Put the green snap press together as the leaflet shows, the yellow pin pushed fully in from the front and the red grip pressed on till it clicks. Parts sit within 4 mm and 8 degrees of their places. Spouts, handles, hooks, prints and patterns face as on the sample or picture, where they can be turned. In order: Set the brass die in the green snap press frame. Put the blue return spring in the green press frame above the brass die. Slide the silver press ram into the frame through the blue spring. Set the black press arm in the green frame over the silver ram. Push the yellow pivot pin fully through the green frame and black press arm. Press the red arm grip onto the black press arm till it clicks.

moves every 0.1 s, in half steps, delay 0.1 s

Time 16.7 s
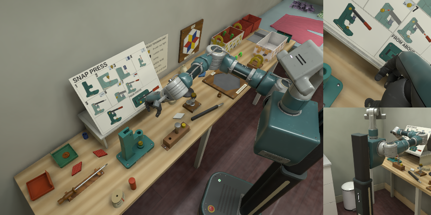C550 R495688405494600492423500564022t515521625i515573626m506543574r490540566l479539560e570645457

R502450496e500458500
R502452496e500456500
R502456496e500458500
R501460498e500462500
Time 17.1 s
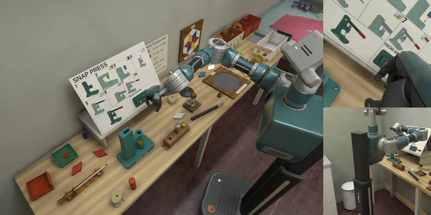C550 R495678405494600492423500564022t515521625i515573626m506543574r490540566l479539560e570638457

R499464497e500466500
R499468497e500468500
R502478496e499474502
Re501486503
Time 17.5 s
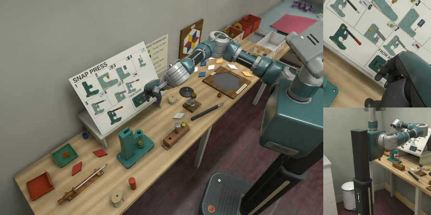C550 R495670405494600492423500564022t515521625i515573626m506543574r490540566l479539560e570630457

hold
hold
hold
hold
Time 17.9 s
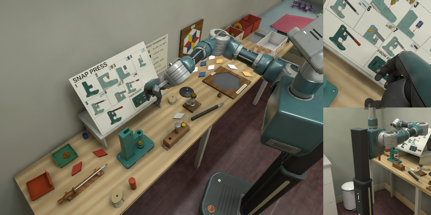C550 R495670405494600492423500564022t515521625i515573626m506543574r490540566l479539560e570628457

B501501500
B504507501
B509516503
B514526505
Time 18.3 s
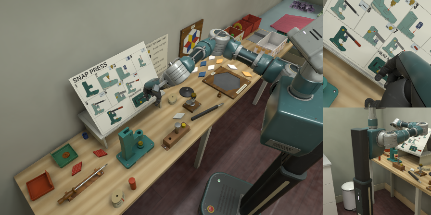C550 R494669404494599492423500564022t515521625i515573626m506543574r490540566l479539560e569628456

B519534507
B523541508
B527547508
B530551509
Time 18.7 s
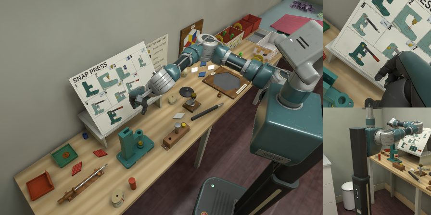C550 R477670390494600492421500562022t515521625i515573626m506543574r490540566l479539560e553628445

B532555510
B533557511
B533559511
B533559511
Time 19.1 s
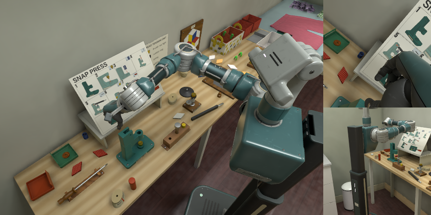C550 R453670370494600492420500559022t515521625i515573626m506543574r490540566l479539560e529628428

B532557510
B530553510
B528549509
B525544508
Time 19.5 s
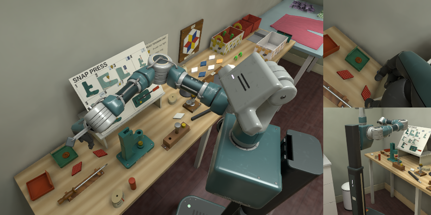C550 R427670345495600492418500557022t515521625i515573626m506543574r490540566l479539560e498628404

B522538507
B517530506
B512522504
B507513502
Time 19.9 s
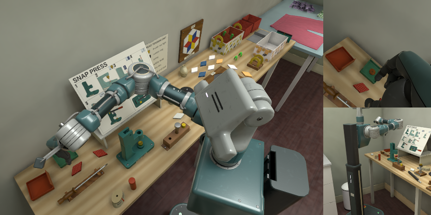C550 R415670333495600492417500555022t515521625i515573626m506543574r490540566l479539560e486628395

hold
hold
hold
hold
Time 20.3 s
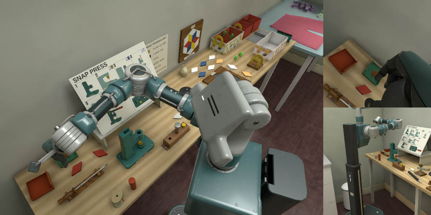C550 R414669332495600492417500555022t515521625i515573626m506543574r490540566l479539560e483628392

hold
hold
hold
hold
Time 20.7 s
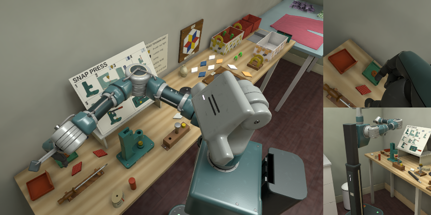C550 R414670332495600492417500555022t515521625i515573626m506543574r490540566l479539560e483628392

hold
R495512511508498497500t500498500i500502500
R490526526517494492500
R483540543523492488500
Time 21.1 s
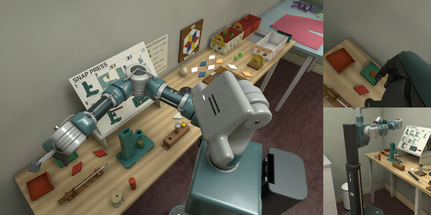C550 R413671334496600496416499554023t515521625i515574626m506543574r490540566l479539560e483628392

R480548554528490486500
R478552558532488484500
R478552558533488484500
R478554558533490484500
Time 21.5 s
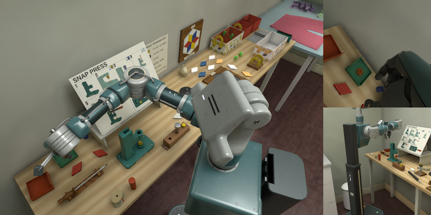C550 R408682347507598517412498547024t515520625i515575626m506543574r490540566l479539560e482630391

R479556561533490484500e491510485
R480558563533488484500
R479558565533488486500
R479564570530490487500
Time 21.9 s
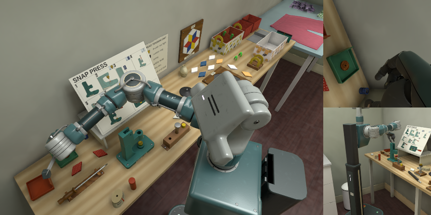C550 R403696364516588544408498538024t515520625i515575626m506543574r490540566l479539560e479634387

R480566572527490488500
R486568575522492490500
R490568575514496493500e504534502
R498568576508498497500
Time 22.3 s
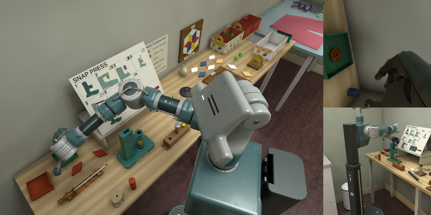C550 R399709380520579558406500533024t515520625i515575626m506543574r490540566l479539560e479640386

R504566570
R508556554
R509538535
R505518513
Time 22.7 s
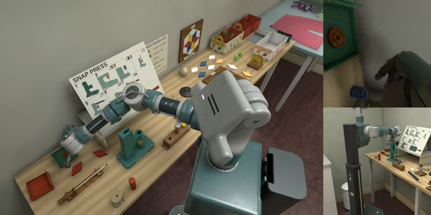C550 R399722394521578560406500533024t515520625i515575626m506543574r490540566l479539560e481648389

R504506502
hold
hold
R505510509t500503500i500497500
R508524517t500505499i500495499m500500499
